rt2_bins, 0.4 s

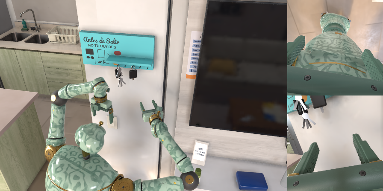R 497 -105 548, 64 75 16, 76 -65 0, 66. L 280 55 522, 0 0 -100, 0 -100 0, 110. Camera -525 -694 1404, 71 43 -56, 52 -85 1

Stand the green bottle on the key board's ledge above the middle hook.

0 121 69 76 98 154 121 102 128 128 128 128 128 128 0
